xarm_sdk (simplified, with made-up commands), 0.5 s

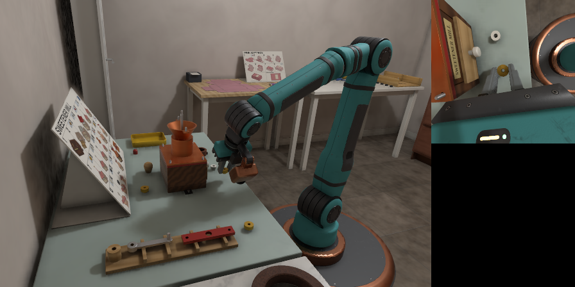R 480 -78 46, -4 -42 -91, -99 10 0, 23. Base. Camera 957 650 506, -47 -79 -39, -87 50 4
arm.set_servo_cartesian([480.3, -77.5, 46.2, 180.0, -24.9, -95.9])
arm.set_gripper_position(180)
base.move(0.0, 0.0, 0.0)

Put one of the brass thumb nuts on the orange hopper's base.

arm.set_servo_cartesian([528.6, -78.4, 143.8, 180.2, -25.2, -50.8])
arm.set_gripper_position(107)
